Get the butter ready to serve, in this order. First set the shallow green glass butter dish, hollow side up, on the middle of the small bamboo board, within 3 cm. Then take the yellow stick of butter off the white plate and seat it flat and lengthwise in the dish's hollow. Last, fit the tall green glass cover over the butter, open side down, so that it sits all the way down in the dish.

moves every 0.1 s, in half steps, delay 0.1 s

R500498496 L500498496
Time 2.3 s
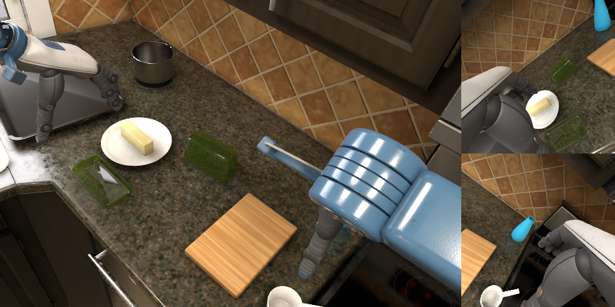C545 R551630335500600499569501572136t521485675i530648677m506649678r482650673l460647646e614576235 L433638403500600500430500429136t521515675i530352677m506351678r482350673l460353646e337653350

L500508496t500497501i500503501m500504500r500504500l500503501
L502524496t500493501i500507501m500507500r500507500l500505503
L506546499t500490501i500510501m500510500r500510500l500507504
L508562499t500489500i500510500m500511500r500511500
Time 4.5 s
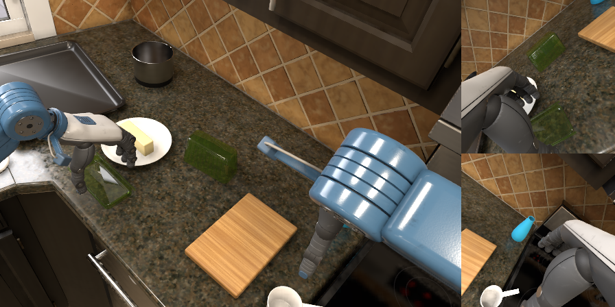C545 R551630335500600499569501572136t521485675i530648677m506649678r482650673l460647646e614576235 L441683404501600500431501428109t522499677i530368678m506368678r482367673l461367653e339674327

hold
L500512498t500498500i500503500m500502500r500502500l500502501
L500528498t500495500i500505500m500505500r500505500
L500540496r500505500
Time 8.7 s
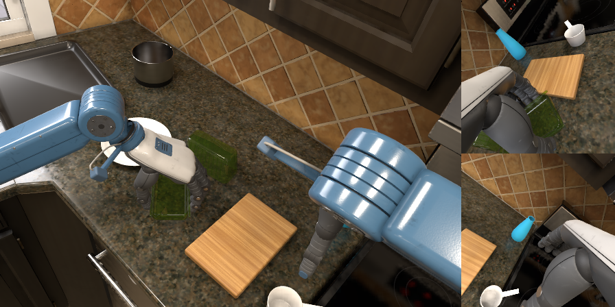C545 R552630335500600499569501572136t521485675i530648677m506649678r482650673l460647646e614576235 L485682382499600500400499501078t522482677i530383678m506383678r483379673l461385655e359666359

L573496463499536496500e578522534
L573496463500536496500e583520532
L571498462500536496500e585522527
L571498462500534498500
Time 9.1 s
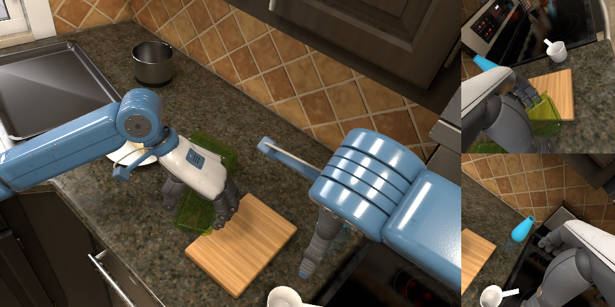C545 R552630335500600499569501572136t521485675i530648677m506649678r482650673l460647646e614576235 L500682375500600500404500528078t522482677i530383678m506383678r483379673l461385655e376669366

L571502462500534498500
L567504464500536498500
L556506469499536496500
L546508473499534496500
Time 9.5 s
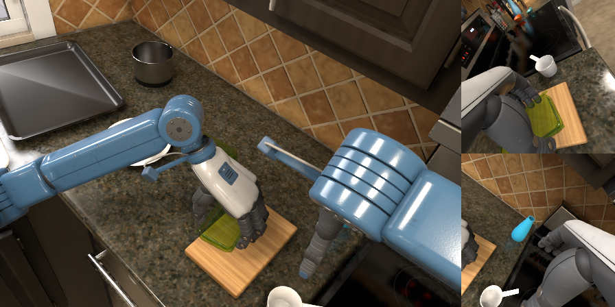C545 R552630335500600499569501572136t521485675i530648677m506649678r482650673l460647646e614576235 L514684368500600500415500553078t522482677i530383678m506383678r483379673l461385655e394672370

L533508480500528498500
L522506487500520498500
L513500492500510498500
hold
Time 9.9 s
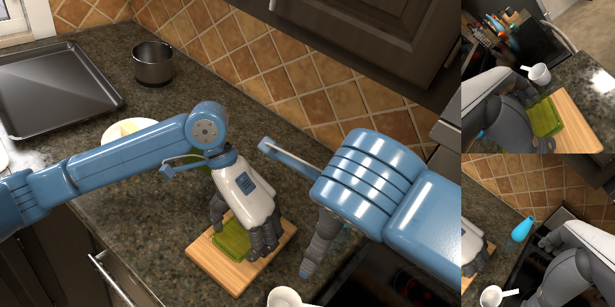C545 R552630335500600499569501572136t521485675i530648677m506649678r482650673l460647646e614576235 L519686365500600500425500566078t522482677i530383678m506383678r483379673l461385655e402672371

hold
hold
L494504501502500498500
L492512503502502498500
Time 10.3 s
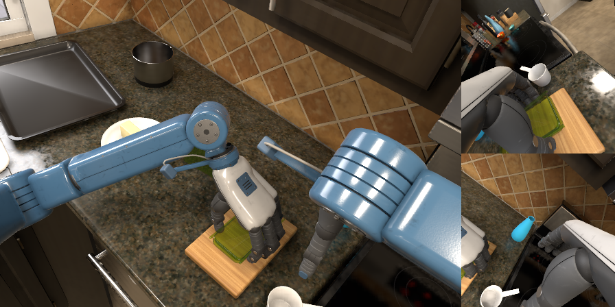C545 R552630335500600499569501572136t521485675i530648677m506649678r482650673l460647646e614576235 L519686365501600500425500566078t522482677i530383678m506383678r483379673l461385655e401672371

L492518503
L492522503500502500500t498469495m500511498
L494522501
L498518498
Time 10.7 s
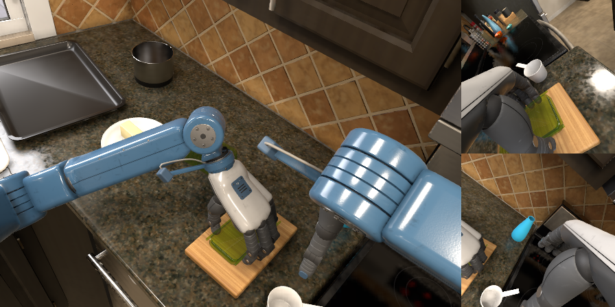C545 R552630335500600499569501572136t521485675i530648677m506649678r482650673l460647646e614576235 L517691367501600500426501567078t521482677i530383678m506383678r483379673l461385655e399673370

L500512496
L500508496502502500500
hold
hold
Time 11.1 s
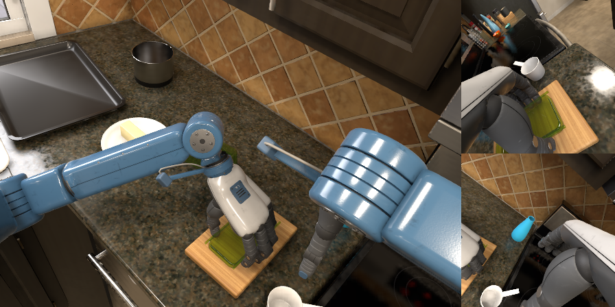C545 R551630335500600499569501572136t521485675i530648677m506649678r482650673l460647646e614576235 L517693366502600501426501568078t521483677i530383678m506383678r483380673l461385655e398674369

Lt499476497i500512499m501508499r500504500
L500500498t500492500i500504500m500503500r500501500
L500498498t500501500i500499500m500499500r500499500
Ll500499500
Li500499500m500499500r500499500l500498500
L500492498t499500500i500499500m500499500r500499500
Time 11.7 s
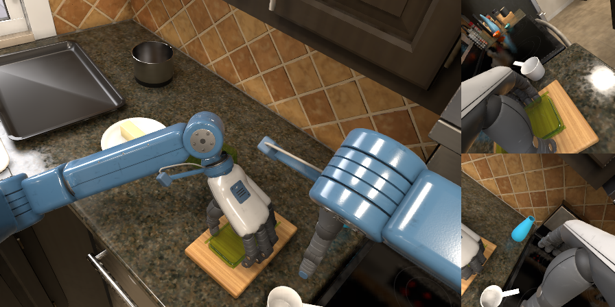C545 R552630335500600499569501572136t521485675i530648677m506649678r482650673l460647646e614576235 L517693366501600501427500568082t522486677i530382678m506382678r483379673l461385655e398674369

L500478498t500502500i500497500m500497500r500497500l500496500
L500460498t500506500i500494500m500494500r500494500l501496500e519494508
L498438498t500506500i500493500m500494500l501493501
L494426501500498500500i500496500m500496500r500498500
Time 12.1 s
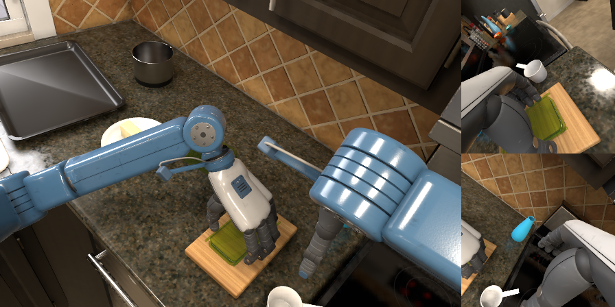C545 R552630335500600499569501572136t521485675i530648677m506649678r482650673l460647646e614576235 L517686367501600501427501568093t521491677i530376678m506376678r483373673l461378655e401672371

L479422522500490500500t500501500i500501500m501500500r500501500
L465426542498480502500t500499500m500502500r500502500l500498499
L448450562498470502500r500503500
L437476573500464500500
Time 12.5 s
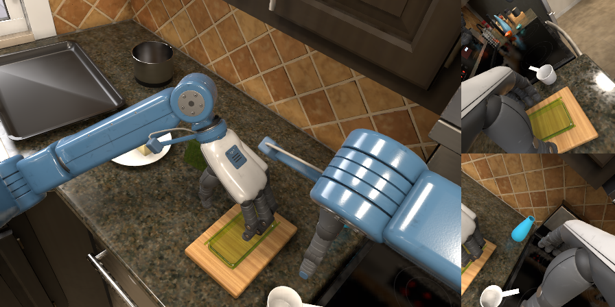C545 R552630335500600499569501572136t521485675i530648677m506649678r482650673l460647646e614576235 L510671375501600500418501557093t521491677i530376678m506376678r483375673l462378656e395665375

L430494578500460500500t500499500e423486489
L430498578500460500500
L432500578500460502500
L434500579502460502500
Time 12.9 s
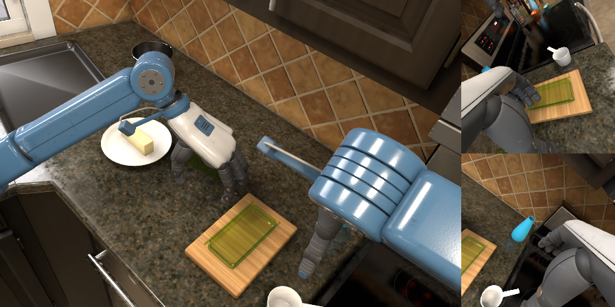C545 R551630335500600499569501572136t521485675i530648677m506649678r482650673l460647646e614576235 L496670393502600499405502530092t521490677i530377678m506377678r483376673l462379656e376661373

L434500579502460502500
L432498576502460502500e448484483
L432498578502460502500
L432500576502460502500
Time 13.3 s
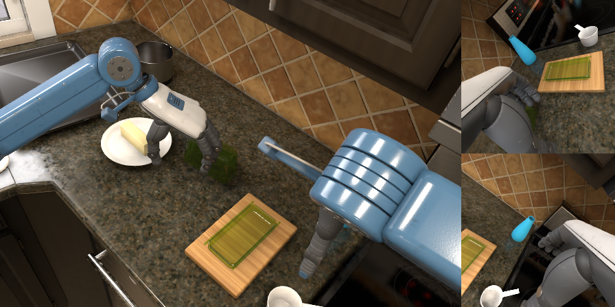C545 R551630335500600499569501572136t521485675i530648677m506649678r482650673l460647646e614576235 L482670411502600499400502500092t521490677i530377678m506377678r483376673l462379656e363657369

L432500578502460502500
L432500576502462502500
L432500578502460502500e475494487
L432500576504460502500e481498488
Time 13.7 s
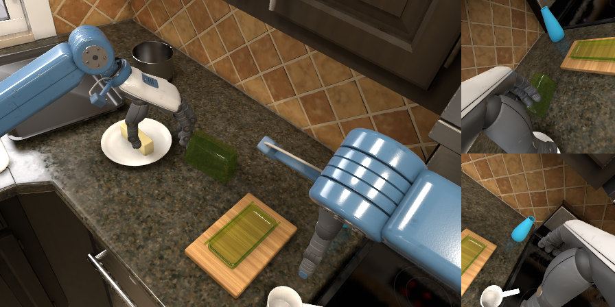C545 R551630335500600499569501572136t521485675i530648677m506649678r482650673l460647646e614576235 L467671428502600499405502470092t521490677i530377678m506377678r483376673l462379656e354654365

L434506575504460502500
L437512571502460502500
L444518560502460502500
L458522549502462502500
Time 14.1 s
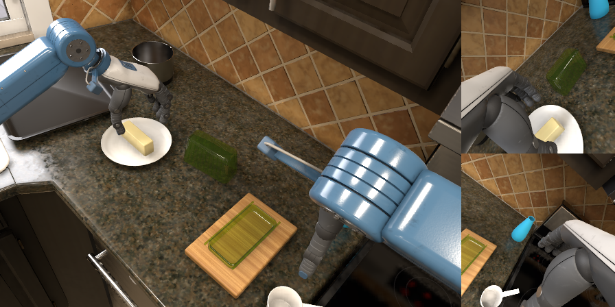C545 R551630335500600499569501572136t521485675i530648677m506649678r482650673l460647646e614576234 L454673444502600499418501442092t521490677i530377678m506377678r483376673l462379656e351655362

L470520533503468504500
L481516520503476504500
L491510507504488502500
L498504500502496502500
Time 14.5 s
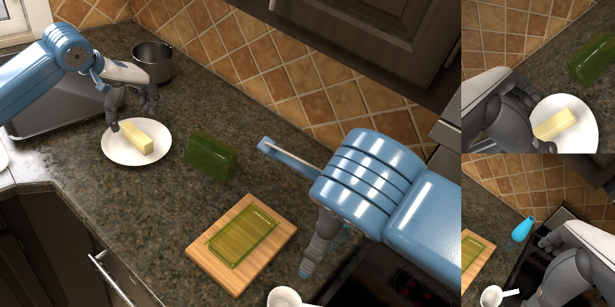C545 R552630335500600499569501572136t521485675i530648677m506649678r482650673l460647646e614576234 L450677450501600500430501429092t521490677i530377678m506377678r483376673l462379656e350656360

hold
hold
L503510494t500498500m500502500r500501500
L505524493t500495500i500504500m500505500r500505500l498498499
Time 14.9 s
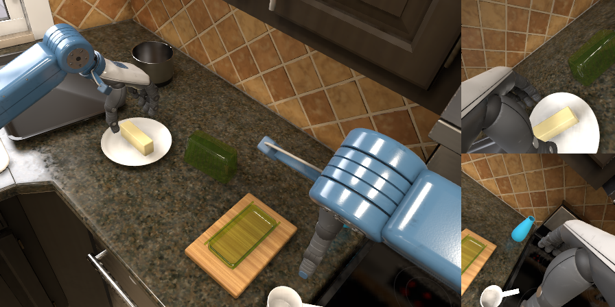C545 R551630335500600499569501572136t521485675i530648677m506649678r482650673l460647646e614576235 L450678450501600500430501428092t521490677i530377678m506377678r483376673l462379656e351657360

L505536491t500491500i500508500m500508500r500508500l498501499
L505538491t500489500i500510500m500510500r500511500l499504498
L505536493t500489500i500511500m500511500r500511500
L503532494t500490500i500511500m500510500r500505500
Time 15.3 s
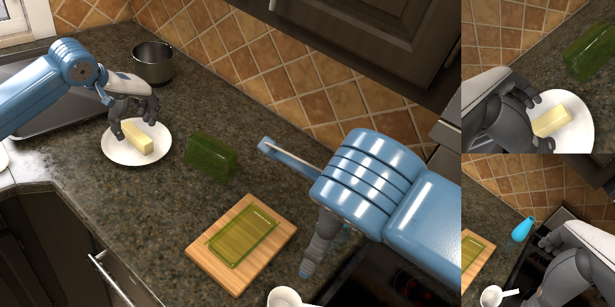C545 R551630335500600499569501572136t521485675i530648677m506649678r482650673l460647646e614576234 L451686449500600500430500428070t521479677i530387678m506388678r483388673l462385656e351660358

L500524496t500495499i500503499m500502499r500505500l499503499
L499516496t500502500i500501500m500501500r500501500l499501500
L499508496t500501500i500502500m500502500r500504500l500504500
Li500501500m500500501l500505500
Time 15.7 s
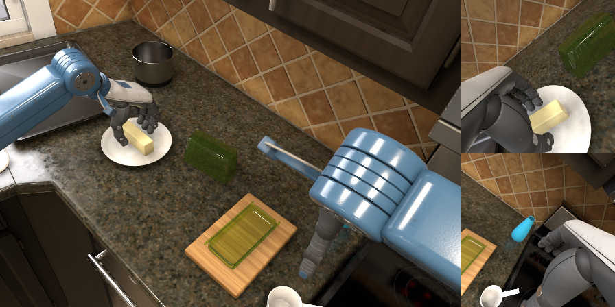C545 R551630335500600499569501572136t521485675i530648677m506649678r482650673l460647646e614576234 L451691449501600500430500428062t521476676i530392678m506392678r483392673l461386655e351662356

Lt501486498i500507499m500503499
Lt500499500i500501500m500501500l500501500
Lt500498500i500502500m500503500r500502500l500503500
Lt499500501i500503500m500504500r500505500l500505500
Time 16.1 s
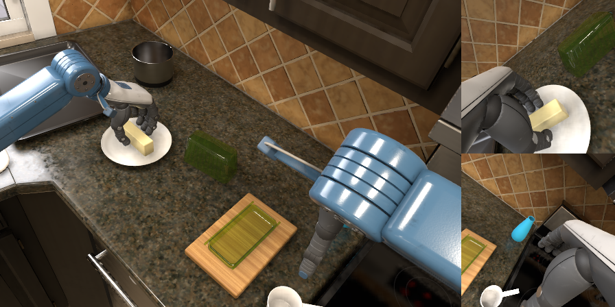C545 R552630335500600499569501572136t521485675i530648677m506649678r482650673l460647646e614576234 L451691449501600500430501428054t522471676i530396678m506395678r483394673l461390655e351662356

L500496498m500505500r500505500
Li500504500m500505500r500505500l500505500
Lt500496500i500504500m500505500r500505500l500505500
Lt500496500m500505500r500505500l500505500
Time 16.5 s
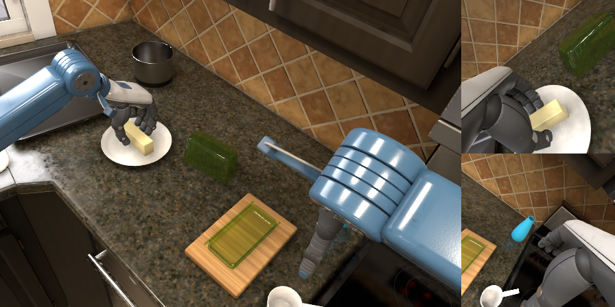C545 R551630335500600499569501572136t521485675i530648677m506649678r482650673l460647646e614576235 L451691449501600500430501428045t521468677i530401678m506401678r483401673l461397655e351662356

Lt500496500i500504500m500505500r500505500l500505500
Lt500496500i500504500m500505500r500505500l500505500
Lt500496500m500505500r500505500l500505500
Lt500496500i500504500m500499500r500506500l500505500
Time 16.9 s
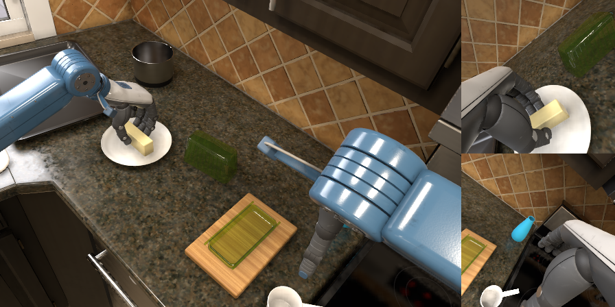C545 R551630335500600499569501572136t521485675i530648677m506649678r482650673l460647646e614576235 L451691449501600500430501428035t522463677i530406678m506407678r483407673l460404655e351662356

Lt500496500i500504500m500498500r500506500l500505500
Lt500496500i500504500r500506500l501505500
Lt499500500i500501500r500500499l501505500
Lt500495499i500501500m500502500r500500499l501500500
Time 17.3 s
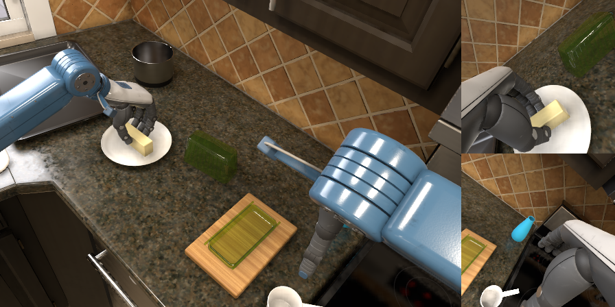C545 R551630335500600499569501572136t521485675i530648677m506649678r482650673l460647646e614576235 L451691449501600500430501428032t522461677i530409678m506405678r483412673l461410655e351662356

Lt500490497i500503499m500503499
Lt501487497i500505499m500504499r500501500l500498500
L500494496i500505498
L500484496i500507498m500503499r500502499l500501500
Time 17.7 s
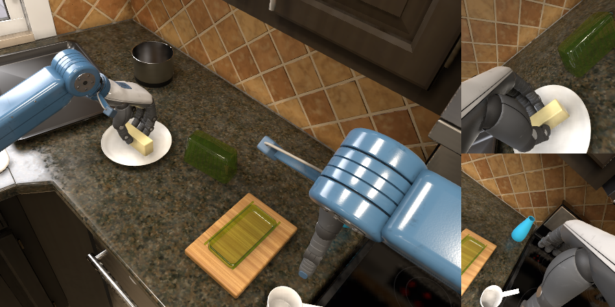C545 R551630335500600499569501572136t521485675i530648677m506649678r482650673l460647646e614576235 L451691449501600500430501428028t522457676i530408678m506408677r482410673l461409655e351662356

L500470498t500490498i500508498r500503499
L500452498
L503438494500502500500m500502500
L510424487500510500500
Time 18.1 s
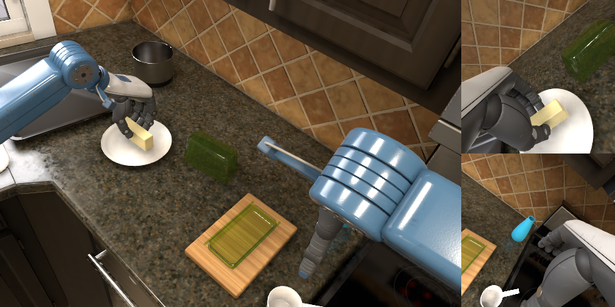C545 R551630335500600499569501572136t521485675i530648677m506649678r482650673l460647646e614576234 L451682449501600500430501429027t522457676i530409678m506409677r482411672l461410655e351659359

L521418476500518500500
L542432457500526500500e516478530
L558454441500534500500
L567476432498538500500
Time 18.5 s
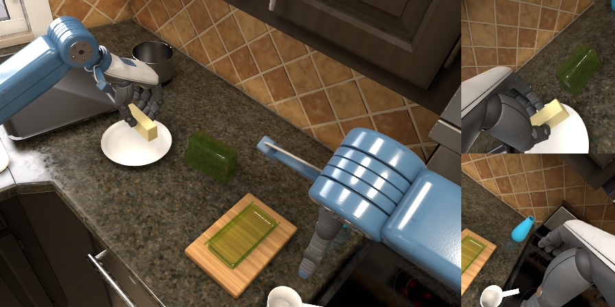C545 R551630335500600499569501572136t521485675i530648677m506649678r482650673l460647646e614576234 L459669440500600501418501443027t522457676i530409678m506409677r482411672l461410655e353653364

L567488430498538500500
L570496426498536500500
L570498426498536498500
L570498426498538498500e546520518
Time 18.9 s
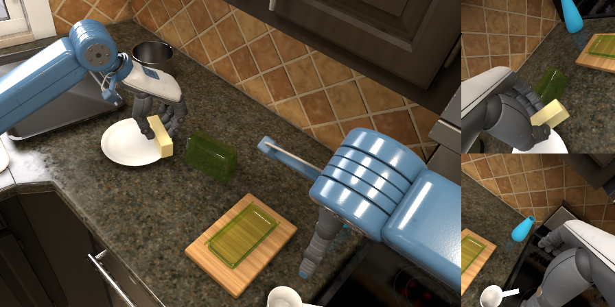C545 R552630335500600499569501572136t521485675i530648677m506649678r482650673l460647646e614576235 L474668425499600501405500468027t522457676i530409678m506409677r482411672l461410655e358653368

L570496426498538498500
L572496426498538498500
L572496426498536498500
L572498426498536498500
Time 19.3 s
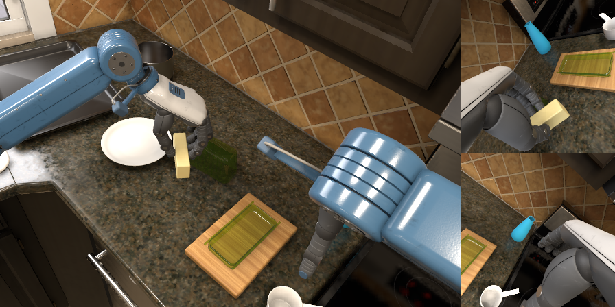C545 R552630335500600499569501572136t521485675i530648677m506649678r482650673l460647646e614576235 L489668410499600501400499496027t522457676i530409678m506409677r482411672l461410655e369657373

L572496426498538498500
L572496426498538498500e579526514
L572498424498536498500
L572500424498536498500
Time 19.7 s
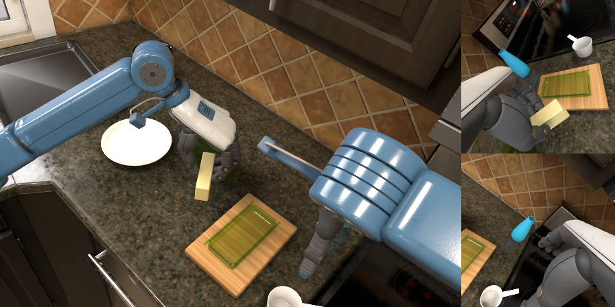C545 R552630335500600499569501572136t521485675i530648677m506649678r482650673l460647646e614576235 L504668394500600501403499524027t522457676i530409678m506409677r482411672l461410655e385661376

L570502426498538498500
L567508430498538498500
L565516433498536498500
L553524442498536498500
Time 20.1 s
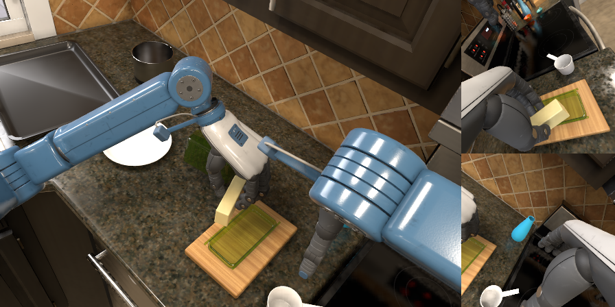C545 R552630335500600499569501572136t521485675i530648677m506649678r482650673l460647646e614576235 L518671379500600500414500551027t522457676i530409678m506409677r482411672l461410655e402664377

L540528455500536498500
L526524469500530500500
L517518478500522500500
L509508489
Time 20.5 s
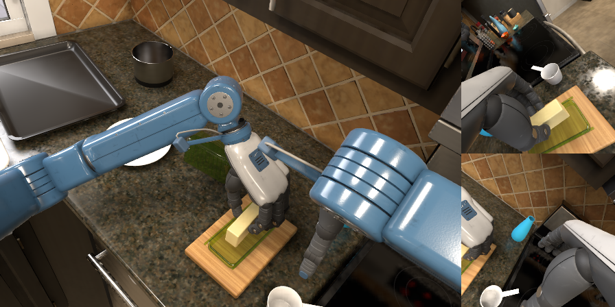C545 R552630335500600499569501572136t521485675i530648677m506649678r482650673l460647646e614576235 L525677372500600501428499569027t522457676i530409678m506409677r482411672l461410655e411666377

L503500494498502498500
hold
L498496498500500500500
hold
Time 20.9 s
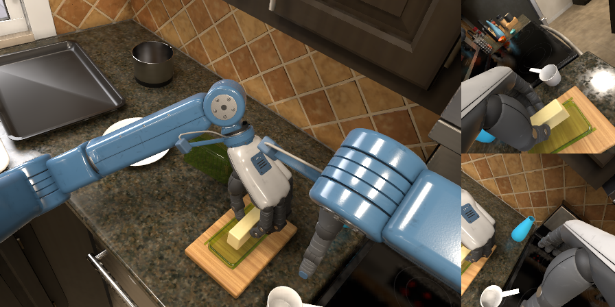C545 R551630335500600499569501572136t521485675i530648677m506649678r482650673l460647646e614576235 L525677372500600500429500570027t522457676i530409678m506409677r482411672l461410655e411666376

L500498498
L494504501500502500500
L489512507500504500500
L489522507502504500500
L494530503502504500500e501514490
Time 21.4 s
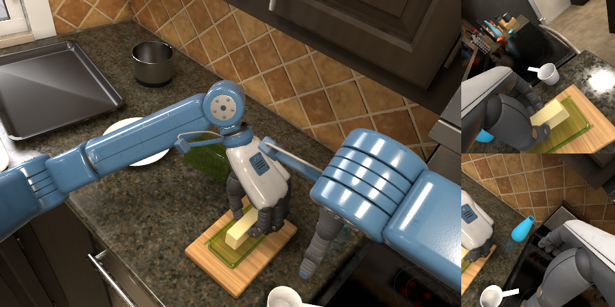C545 R552630335500600499569501572136t521485675i530648677m506649678r482650673l460647646e614576235 L524679373500600500430500572027t522457676i530409678m506409677r482411672l461410655e409666376

L496530498
L499524496500502500500
L500514498
L500510498
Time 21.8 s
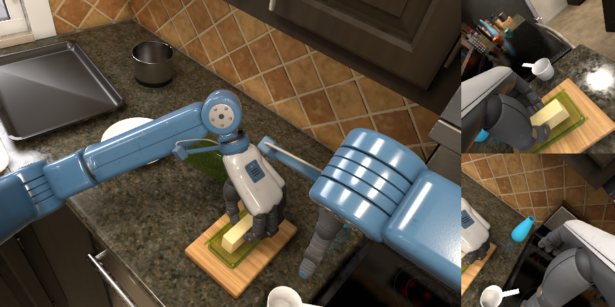C545 R552630335500600499569501572136t521485675i530648677m506649678r482650673l460647646e614576235 L523686374500600500432500573027t522457676i530409678m506409677r482411672l461410655e408669374

hold
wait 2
Lt500492498i500505499
L500498496t500497500i500502500m500501500r500501500
L500494496t500501500i500499500m500499500r500499500
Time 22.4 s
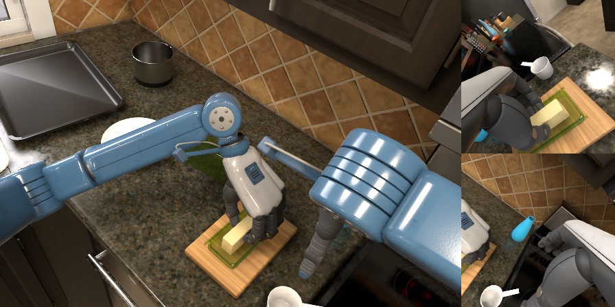C545 R552630335500600499569501572136t521485675i530648677m506649678r482650673l460647646e614576235 L523687374501600501432500573027t522457676i530409678m506409677r482411672l461410655e408669374

L499490496l500499500
L498482498i500499500m500498500r500498500l500498500
L500470498t500500499i500499500
L500458500t500502500i500497500m500497500r500497500l500496500
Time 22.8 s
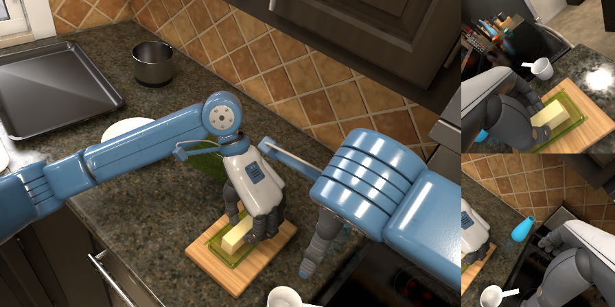C545 R552630335500600499569501572136t521485675i530648677m506649678r482650673l460647646e614576235 L523684374500600501431500573031t522459677i530407678m506408678r482410673l461408655e409668375

L498448502500498500500t500508500i500493500m500493500r500492500l500491500
L494446515500488502500t500510500i500490500m500490500r500488500l500486500
L490448533500476500500t500512500i500489500m500489500r500487500l500486500
L484460548500462500500t500511500i500489500m500489500r500487500l500487500
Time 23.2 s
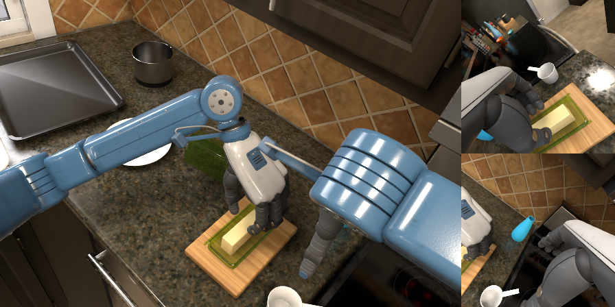C545 R552630335500600499569501572136t521485675i530648677m506649678r482650673l460647646e614576235 L522674376500600501427499568047t522467676i530399678m506399678r482400673l461397655e409664378

L477476558500452500500t500511500i500489500m500489500r500488500l500489500
L476488562500448500500t500511500i500489500m500489500r500489500l500489500
L476494564500448500500t500512500i500489500m500489500r500489500l500489500
L476498564502448500500t500511500i500490500m500489500r500490500l500490500
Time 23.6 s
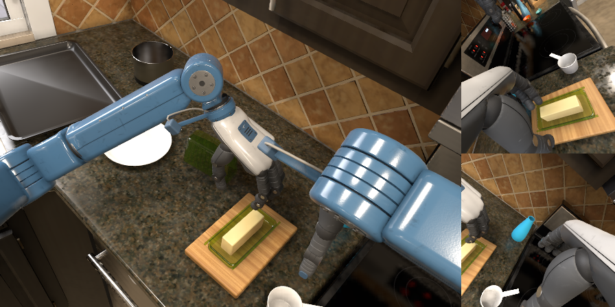C545 R551630335500600499569501572136t521485675i530648677m506649678r482650673l460647646e614576235 L518669389500600500408500538074t521481676i530385678m506385678r482385673l461381655e399662379

L476500564502448498500i500494500m500493500
L478500562502450498500e473504491
L476498562504450500500e481504494
L476498562504448500500
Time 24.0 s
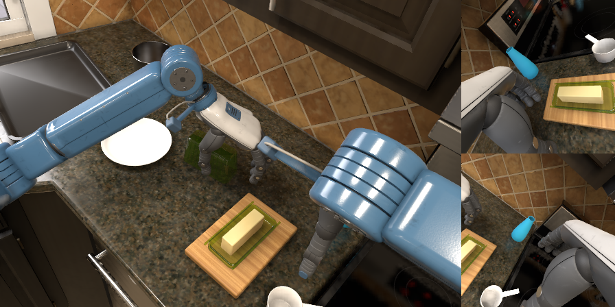C545 R551630335500600499569501572136t521485675i530648677m506649678r482650673l460647646e614576235 L514669404500600499400500500091t521490676i530377678m506377678r482377673l461373655e392662377

L476498562504448500500
L478498562502448500500
L478498562502448500500
L478500562504450502500
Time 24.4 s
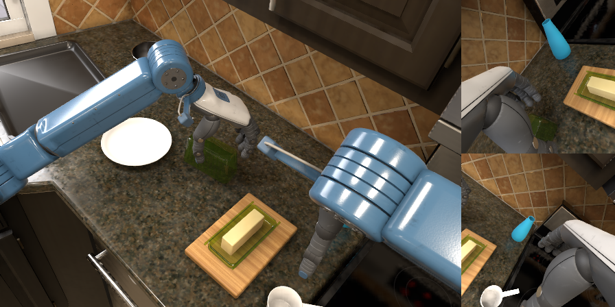C545 R551630335500600499569501572136t521485675i530648677m506649678r482650673l460647646e614576235 L509669418501600499408500461092t521490676i530377678m506377678r482377673l461373655e389662376

L479498558504450502500
L482498550504448500500
L485498540504450500500
L488498529504458502500
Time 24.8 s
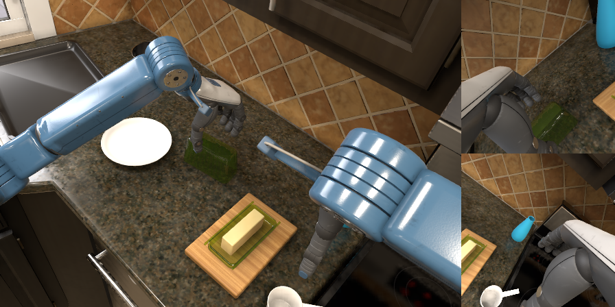C545 R552630335500600499569501572136t521485675i530648677m506649678r482650673l460647646e614576235 L505669431501600499430500429092t521490676i530377678m506377678r482377673l461373655e391663377

L494498517502470502500
L497500508502484502500
hold
hold
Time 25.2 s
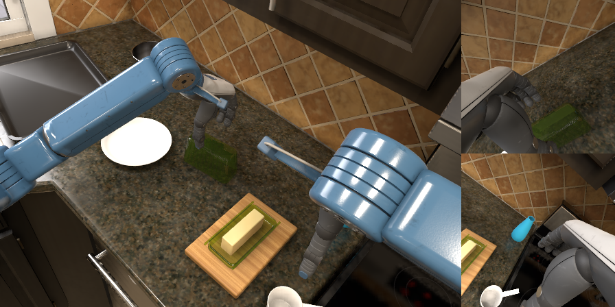C545 R552630335500600499569501572136t521485675i530648677m506649678r482650673l460647646e614576235 L503669435501600500445500416092t521490676i530377678m506377678r482377673l461373655e393663377

hold
L503512494t500495500i500503500m500503500r500504500l500501500
L505530493t500493500i500504500m500505500r500505500l500503500
L505546493i500504500r500505500l500503500
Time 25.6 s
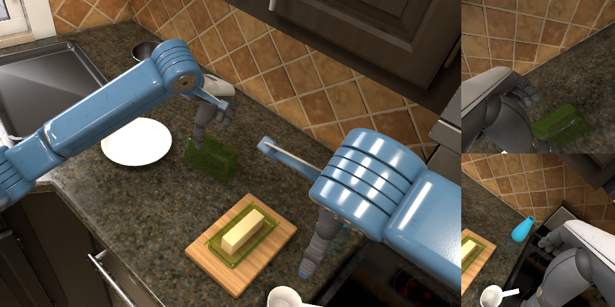C545 R551630335500600499569501572136t521485675i530648677m506649678r482650673l460647646e614576235 L504671435500600500445500417088t522488676i530378678m506378678r482378673l461375655e393664376

L503552494t500496500i500505500m500505500r500504500l500504500
L503550494t500499500i500501500m500500501r500503500l500505500
L501542494t500495500i500502500m500501500
L500532496t500499500i500502500m500502500l500500499
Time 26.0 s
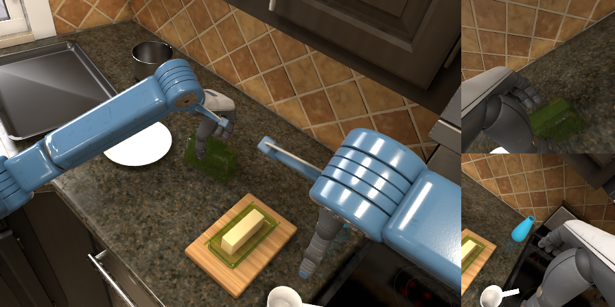C545 R552630335500600499569501572136t521485675i530648677m506649678r482650673l460647646e614576235 L505683435500600500445500417079t522483677i530383678m506382678r482383673l461381655e391668372

L500522496t500497500m500502500l500500499
L500510496t500502500i500501500
Li500501500m500501500l500501500
hold
